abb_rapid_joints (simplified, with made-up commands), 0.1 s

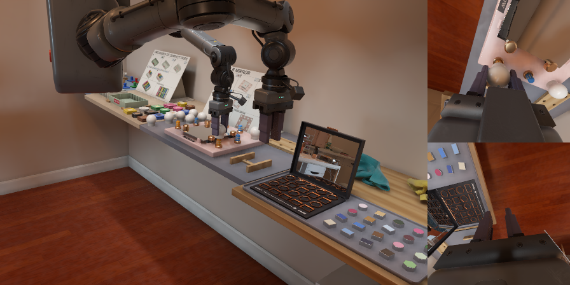R joints 128 62 -127 113 -81 15 28, 430 -370 242, 0 0 -100, -95 -32 0, 30. L joints 95 26 -113 99 -69 2 -73, 473 130 95, 0 0 -100, 82 57 0, 46. Torso joints 500. Base. Camera -5 -1192 543, 31 89 -33, 95 -31 5
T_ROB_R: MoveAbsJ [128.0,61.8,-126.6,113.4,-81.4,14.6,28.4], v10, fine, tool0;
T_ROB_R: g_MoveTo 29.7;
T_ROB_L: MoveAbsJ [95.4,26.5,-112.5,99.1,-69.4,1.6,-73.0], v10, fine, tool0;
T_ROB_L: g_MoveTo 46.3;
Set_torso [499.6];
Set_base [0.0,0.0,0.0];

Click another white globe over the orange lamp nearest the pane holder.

T_ROB_L: MoveAbsJ [92.8,25.6,-113.5,97.2,-67.6,-0.2,-74.0], v150, fine, tool0;
T_ROB_L: g_MoveTo 36.9;
Set_base [0.0,-0.1,0.0];
